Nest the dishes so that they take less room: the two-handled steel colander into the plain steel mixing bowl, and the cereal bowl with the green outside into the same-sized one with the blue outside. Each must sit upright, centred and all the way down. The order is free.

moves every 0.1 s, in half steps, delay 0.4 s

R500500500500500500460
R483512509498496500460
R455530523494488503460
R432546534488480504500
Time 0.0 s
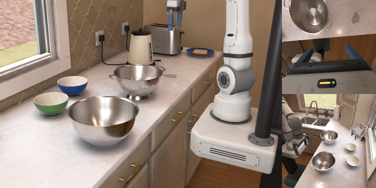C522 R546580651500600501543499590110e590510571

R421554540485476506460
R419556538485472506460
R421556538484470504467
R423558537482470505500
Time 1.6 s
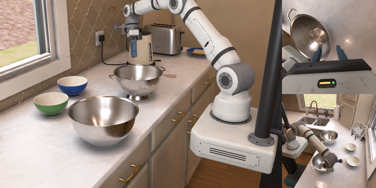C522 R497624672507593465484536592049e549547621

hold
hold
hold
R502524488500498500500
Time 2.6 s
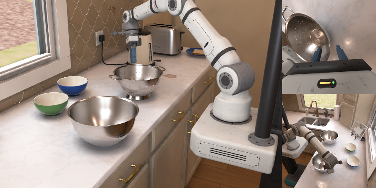C522 R497631670507593465482536592049e547548621

hold
R500500500
hold
R500500500500500500460
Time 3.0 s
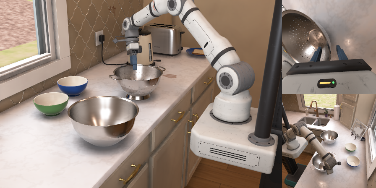C522 R498638667507593465481536591049e547548621

R500498500500500500460
R500498500500500500460
R500500500500500500460
hold
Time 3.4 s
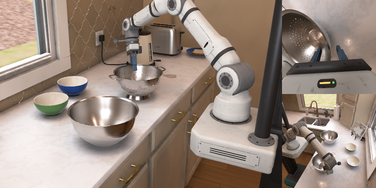C522 R498639667507593465481536591049e547548621

hold
hold
hold
R502496500
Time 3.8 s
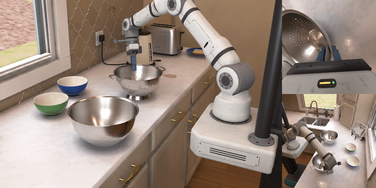C522 R498639667507593465481536591018e547548621

R502482500
R500468500
R500456498
R500454500
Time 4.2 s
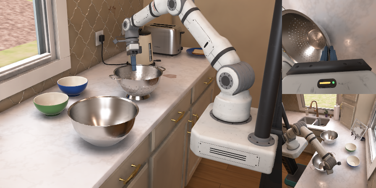C522 R498639667507594466481535592007e547548620

R500468500496500499500
R502486500
hold
hold
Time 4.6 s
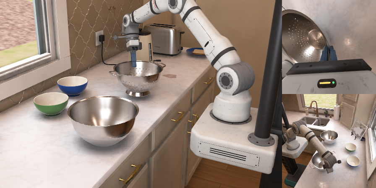C522 R498633667507594466481535592007e548546619

R502496498
hold
hold
R502496498
R502496498496500501500
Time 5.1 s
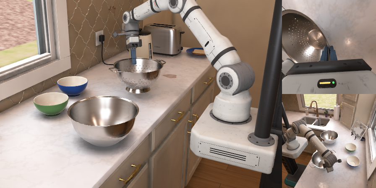C522 R498630667508594465481535592007e548546619

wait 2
R495472482
R491446463498498498500
R483434440
R477440423498496500500
R471446413496494501500
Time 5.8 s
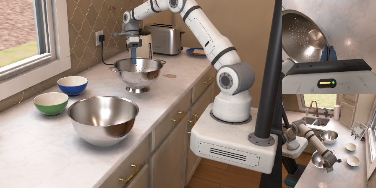C522 R498630667507593465481536591007e548545619

R470450407496494499500
R468454406498494498500
R468458404498494500500
R470460401496494501500
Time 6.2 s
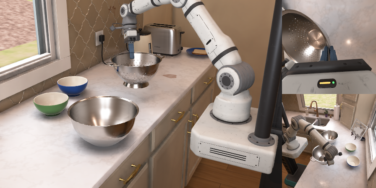C522 R495619656508593465479536591007e549538610

R470464401496494499500
R468466404498494498500
R468468402498494500500
R470470401496494501500
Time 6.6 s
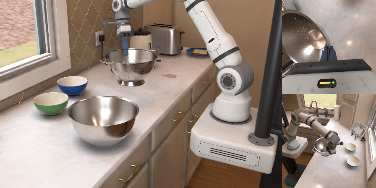C522 R488610636509594466475535590007e550530598

R470472401496494499500
R467476400496492499500
R467478398498492500500
R469480397498494500500
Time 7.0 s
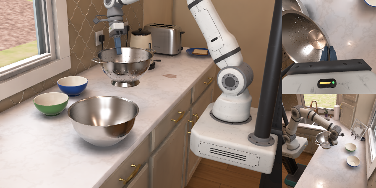C522 R481603616511594466471535589007e550525587

R469482399498494498500
R467486400496494499500
R467492400
R472500403496496501500
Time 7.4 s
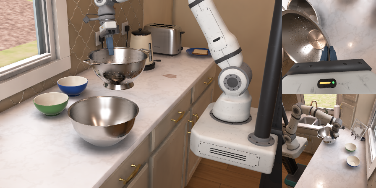C522 R474598595512593467467536587007e550523578

R475510411498494500500
R480526428
R484534448
R492528473496498499500
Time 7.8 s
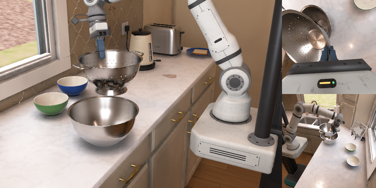C522 R467596573514593467464536586007e547523571

R499512490
R502504500
hold
hold
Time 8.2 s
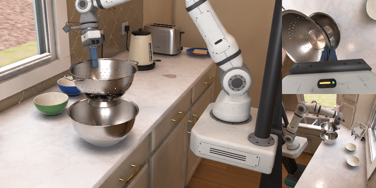C522 R462601558514594468461535585007e543524565

hold
hold
R500526498500500498500
R499558496
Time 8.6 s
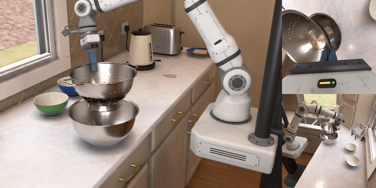C522 R462603557514593467461536585007e542525565

R499580494500500500500
R499582496502500500500
R504578499502500500500
R502570500500500500500
R502560500
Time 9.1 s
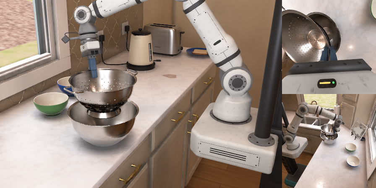C522 R462612556514594468461535585007e541526565

R502548500
R502530500
R502516500
hold
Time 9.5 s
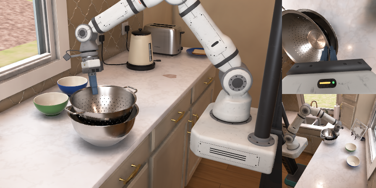C522 R462628556513595471461532586007e536529565

R500498500
hold
hold
R503498495500500500510
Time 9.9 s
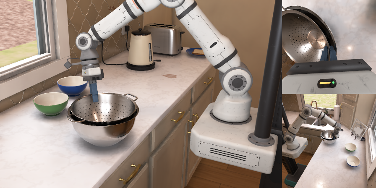C522 R462634556513595471460532586007e533532565

R503496493500500500507
R503496495
R500496502
R497480507
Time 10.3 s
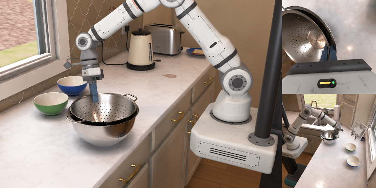C522 R462634556513595471460532586007e533532565

R495464511
R494472515
R493490519
R487500524
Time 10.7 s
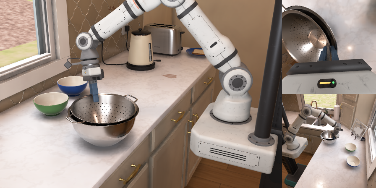C522 R462634556513595471460532586013e533531565

R488496526
R485476524
R479458519504500501500
R452460517515500508500
